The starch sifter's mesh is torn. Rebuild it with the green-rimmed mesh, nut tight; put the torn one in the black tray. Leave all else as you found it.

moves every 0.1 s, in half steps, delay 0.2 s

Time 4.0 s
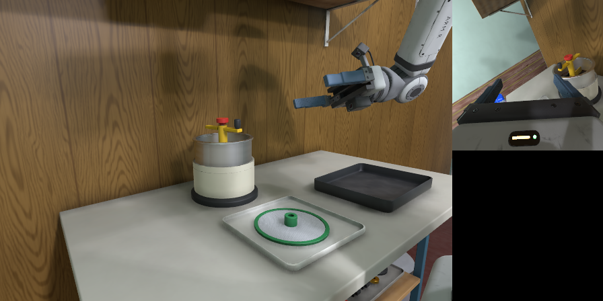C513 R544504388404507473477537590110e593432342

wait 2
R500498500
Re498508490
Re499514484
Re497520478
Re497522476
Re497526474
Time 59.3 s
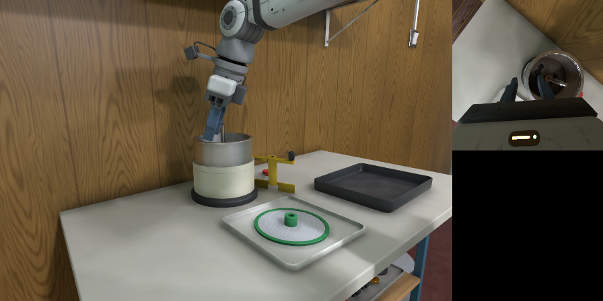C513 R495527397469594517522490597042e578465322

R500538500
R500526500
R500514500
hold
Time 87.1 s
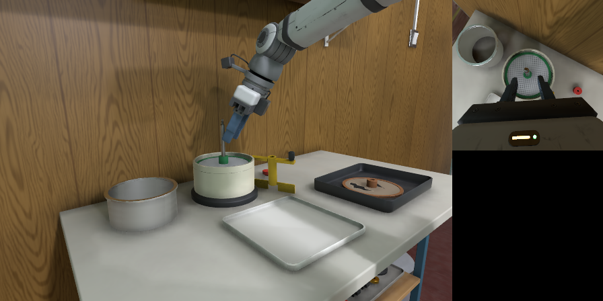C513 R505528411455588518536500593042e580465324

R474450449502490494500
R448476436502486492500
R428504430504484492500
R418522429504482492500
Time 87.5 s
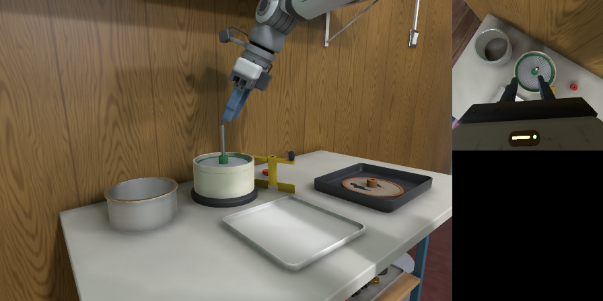C513 R504516403457589516532498595042e583464319

R414536429502482492500
R414542433502482492500
R416548437502484494500
R418552439502484494500
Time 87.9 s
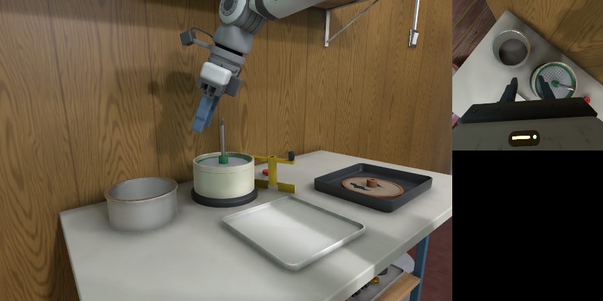C513 R487521389461591514520494598042e580465319

R418556439502484494500
R420558443502484494500
R422560445502486496500
R428560450502488496500
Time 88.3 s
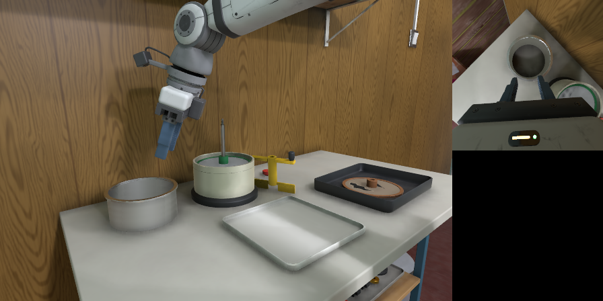C513 R471531377464593511509491599042e571466322

R443554460502490498500
R463542475500492498500
R482524487
hold
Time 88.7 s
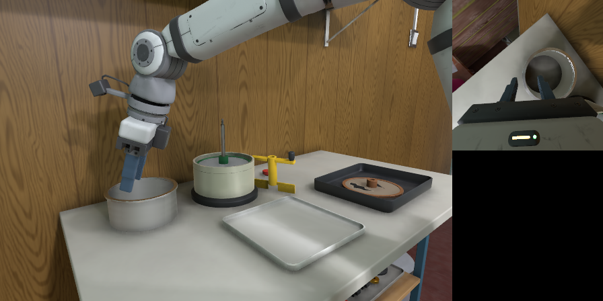C513 R457543368466593510501490599042e560469324

hold
hold
hold
R500518502
R500538502
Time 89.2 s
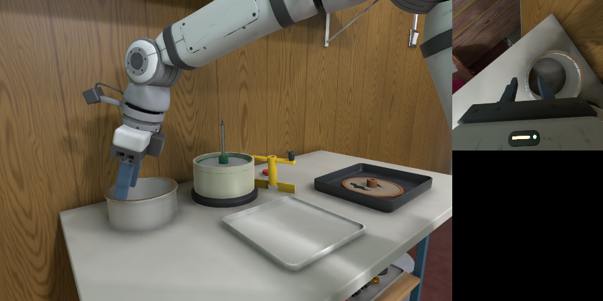C513 R456545367466594509500490600042e558470325

R500552502
R500548500
R500536500
R500526500
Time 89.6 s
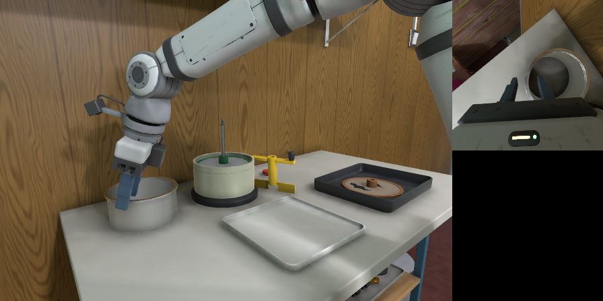C513 R456551367466594509500490600042e556471325

R500512500
hold
hold
R502500500500500500460
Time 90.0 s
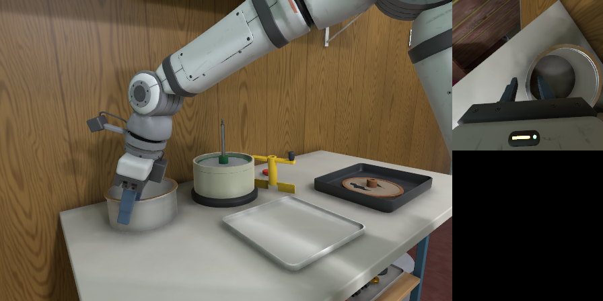C513 R455557367466593509500490600042e555471326

R500500500500500500460
R500498500500500500460
R500498500500500500467
hold
hold
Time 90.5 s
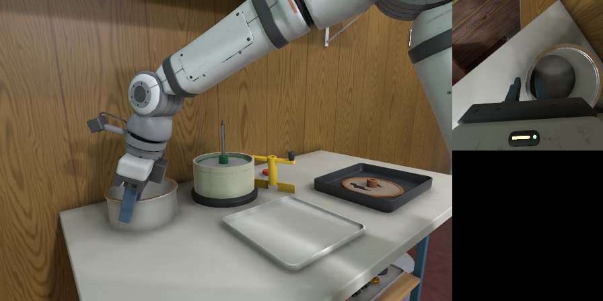C513 R456557367466593509500490600024e555471326

hold
hold
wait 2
R500474500
R502444502
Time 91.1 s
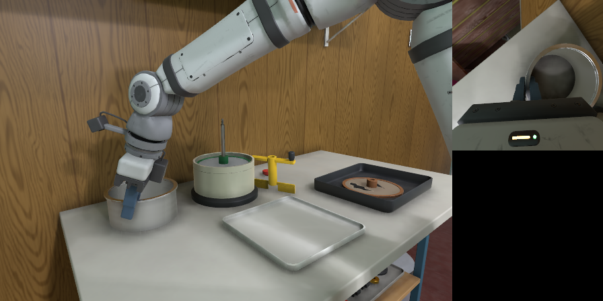C513 R456557367466593509500490600008e555471326

R508408506502502500500
R516390513
R525384521502504500500
R533386529500506500500
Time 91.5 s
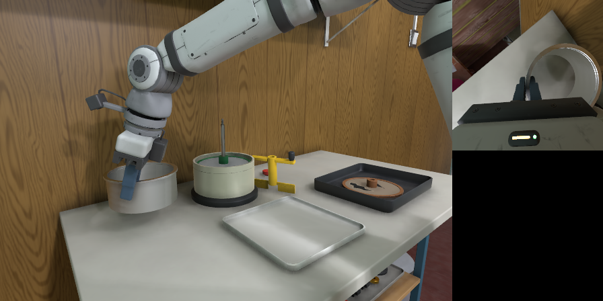C513 R457545368466594509501490600008e558470325

R543392535500508500500
R551398542500510500500
R558406548502510500500
R564414552502512500500
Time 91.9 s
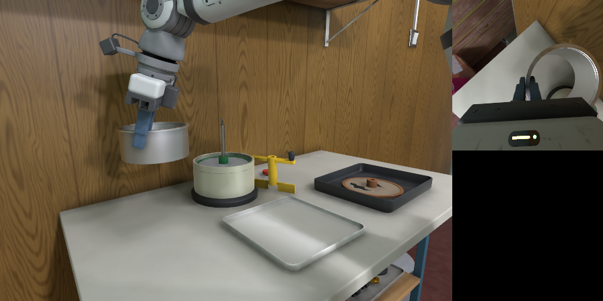C513 R464522374466594510505491599008e564468324

R574426558502514500500
R582442563500516500500
R584472565500514498500
R578508561502514498500
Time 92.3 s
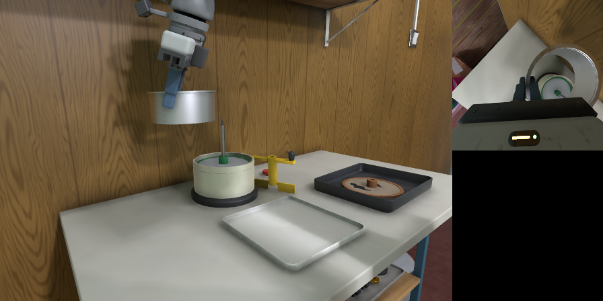C513 R478506384467593514514491599008e570467323

R562552548502512500500
R545584533502508500500
R525596517
R510592506
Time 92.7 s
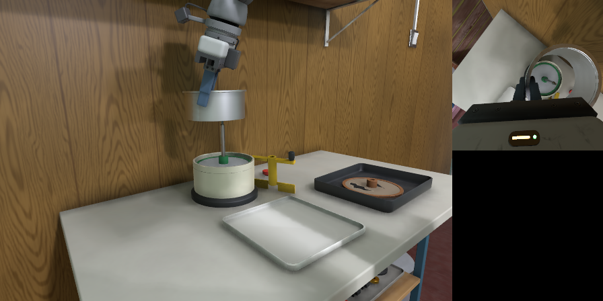C513 R492510395468593516523491597008e576466322

R504576500
R502560500
R502534498
hold
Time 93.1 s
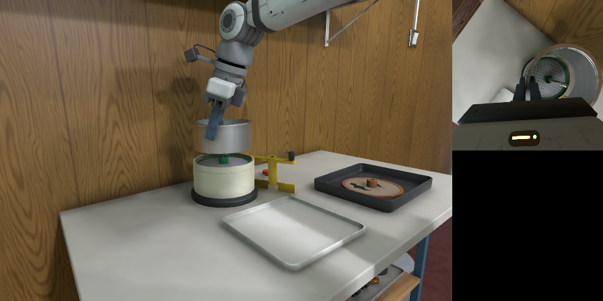C513 R494528397469594517523490597008e578465322

hold
hold
hold
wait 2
R502498502498500500500
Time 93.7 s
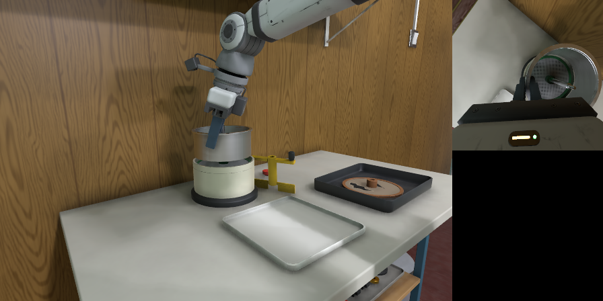C513 R494531397469594517523490597008e577465322

R502496502490500500500
R502498504488500500500
R502502502
R502506500
R502506498
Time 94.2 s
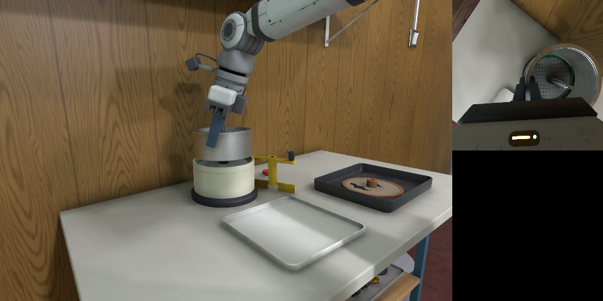C513 R495531397469594512523496597008e576466324

R502508502
R502506504
R502506504502500500500
R500508502504500500500
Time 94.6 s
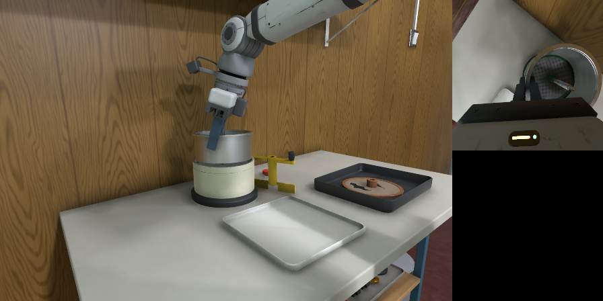C513 R495532397469594511523496597008e576466324

R500508498506500500500
R500508498508500498500
R500508496
R500508498504500498500
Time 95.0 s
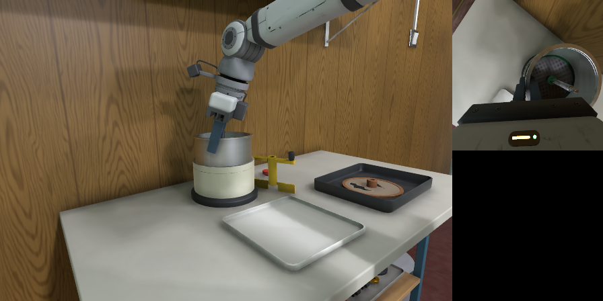C513 R495534398469594513523495597008e576466324

R500506498504500500500
R500506498
R500506498
R500504500500500498500
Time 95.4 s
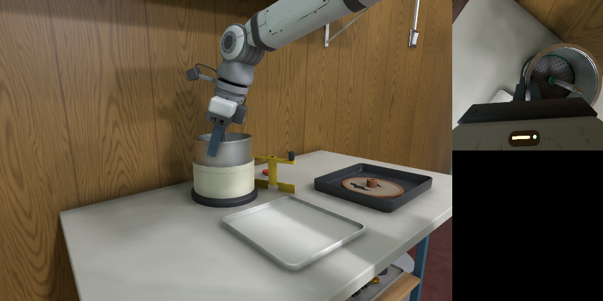C513 R495536397470594516523491597008e577466323

hold
hold
R500498500500500500500
hold
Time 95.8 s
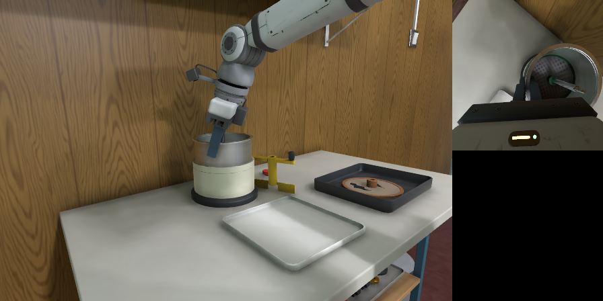C513 R495536397469594517523490597008e577465323

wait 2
R500500500500500500534
R500502500
R500504500
R500504500500500498500
hold
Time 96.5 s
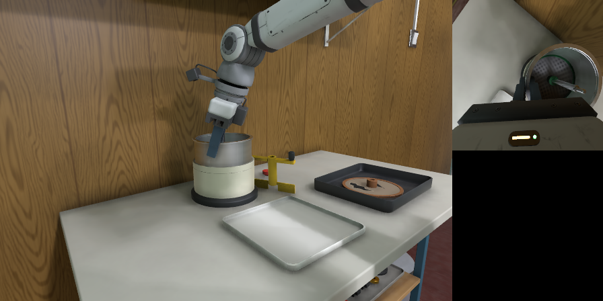C513 R495536397469594517523491597010e577466323

hold
hold
hold
hold
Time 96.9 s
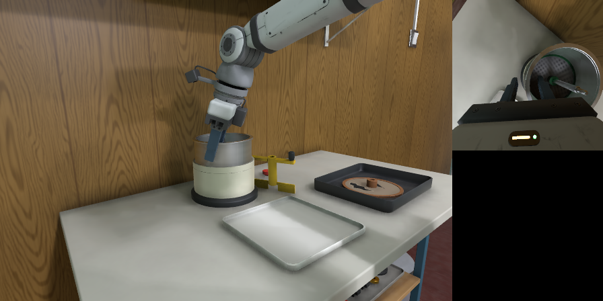C513 R495537397470594517523490597042e576466323

hold
R500474500
R502448500
R506422502
R514416508500504502500
R535418523504510504500
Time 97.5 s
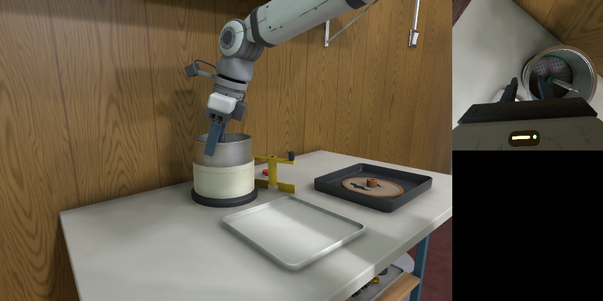C513 R495532397470594517523490597042e577465323

R561432536506514508500
R585462547508520512500
R596494553508522512500
R598526553508524512500
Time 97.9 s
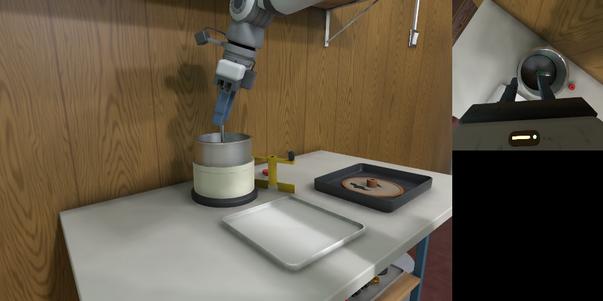C513 R501516401468593520529489595042e581465320

R594548551508522512500
R581570545508518512500
R565582534506514510500
R541578521504510506500
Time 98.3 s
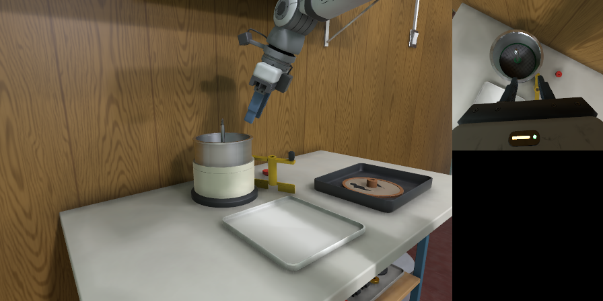C513 R520519411464588530544488589042e587464314

R522562511
R508536502
R502514500
hold
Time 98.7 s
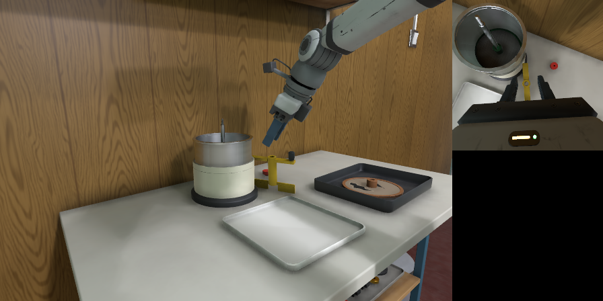C513 R530534416461585535551488585042e588464313

hold
hold
R500520500
R500540500
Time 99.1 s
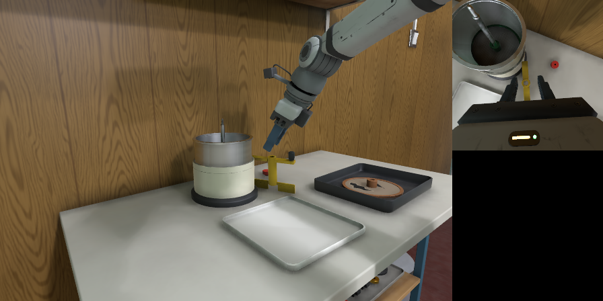C513 R530536416462585535551488585042e588464313

R500552500
R500548498
R500538498
R500526500
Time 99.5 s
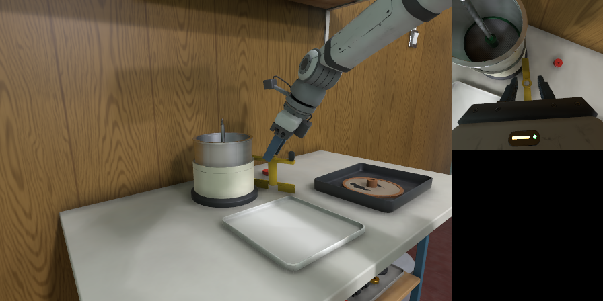C513 R530543416462585535551488585042e587464315

hold
R500504500
hold
hold
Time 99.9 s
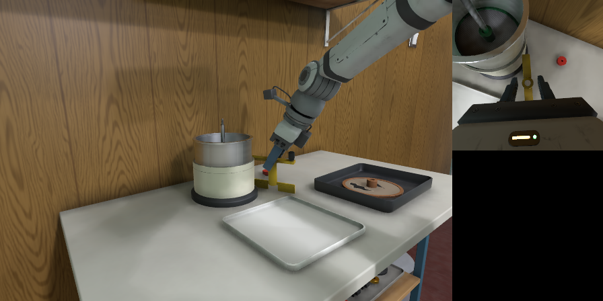C513 R530548416462585535551488585042e586464317

R500500500500500500474
hold
hold
hold
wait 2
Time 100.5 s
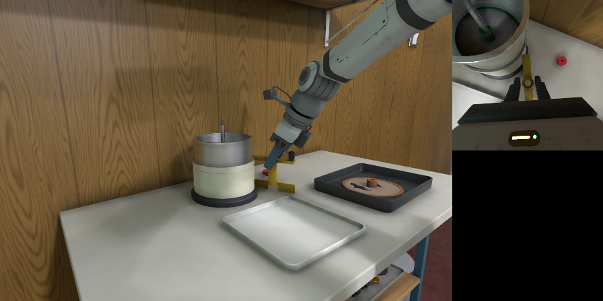C513 R530548416462585535551488585026e586464317

hold
R500498500500500500493
hold
R500500500500500500504
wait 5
R504474502
R508446504
R512416506
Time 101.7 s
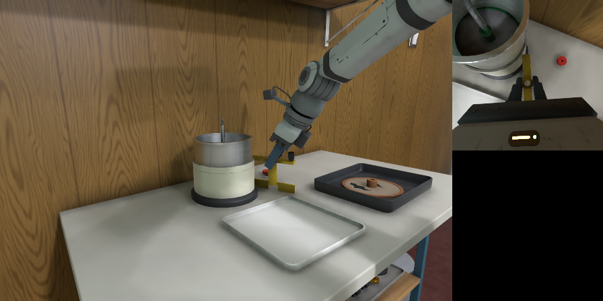C513 R530548416462585535551488585021e586464317

R512404508
R512398510
R512398510
R510402508
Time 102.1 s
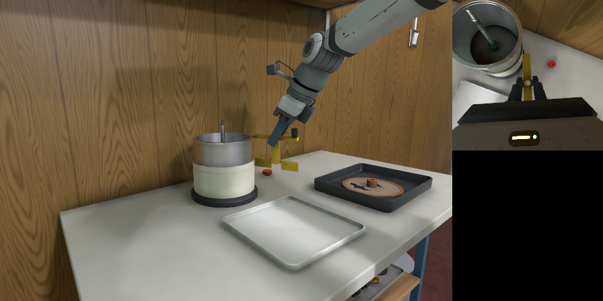C513 R532531418462585535551488585021e588464313

R502406506500502500500
R474414501498504502500
R444422496496504504500
R416436491492504506500
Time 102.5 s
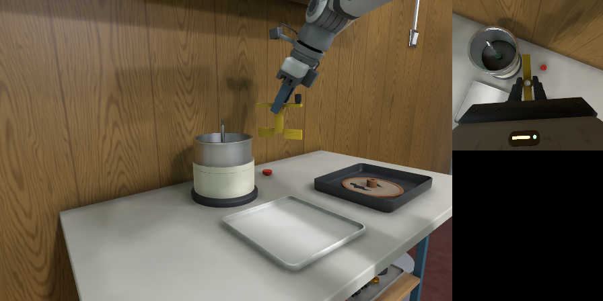C513 R534512419462585536552488585021e589464312

R400448485492504506500
R391462482492506506500
R391474480492506508500
R410490485492504508500
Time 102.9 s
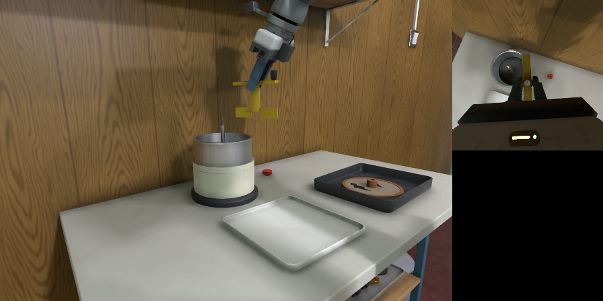C513 R514499416460586532555494583021e584464319

R434508488494502506500
R466524493498502502500
R488534498
R500526500
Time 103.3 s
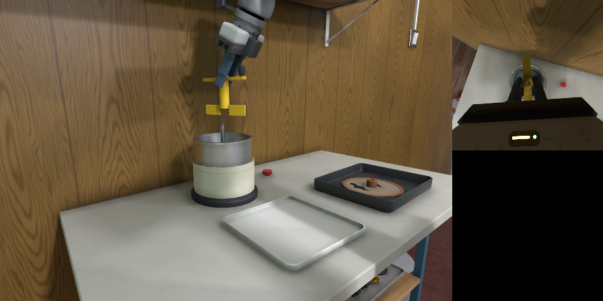C513 R500498414458586529557500582021e579465324

hold
hold
hold
hold
hold
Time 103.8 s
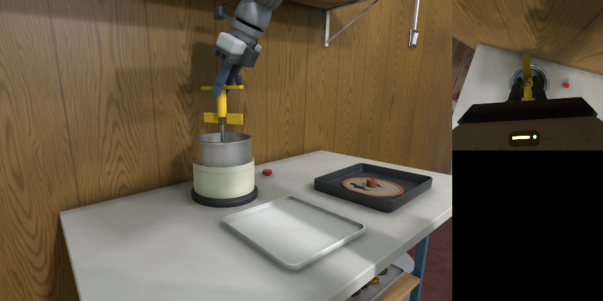C513 R500503414458586530558500582021e579465323

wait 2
R500500496
R500504496
R500508496
R502510500
R502510500
R500510500
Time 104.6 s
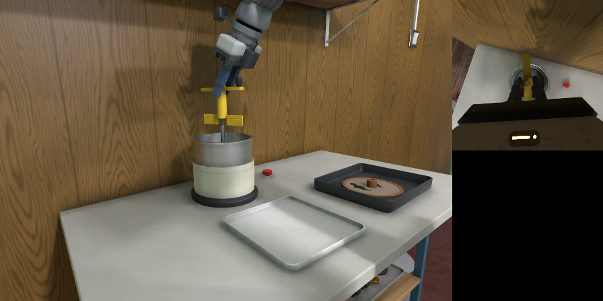C513 R500504413458586530558500582021e580465323

R500512500
R500512498
R502512498
R500510500
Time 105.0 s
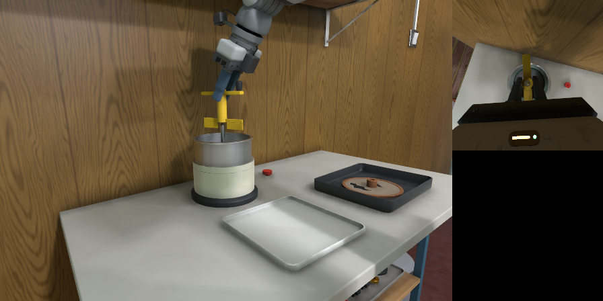C513 R500506413458586530558500582021e580465323

R500510500
R500508500
hold
R500500500
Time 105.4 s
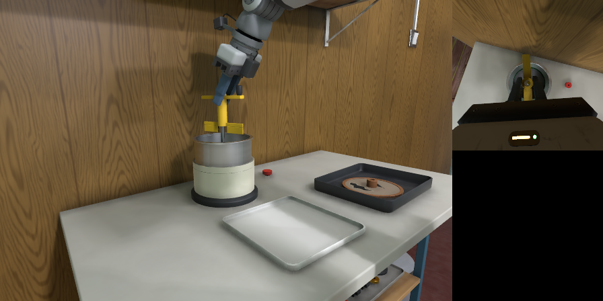C513 R500509413458586530558500582021e580465323

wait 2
R500522500
R500546498
R500564498
R502564498
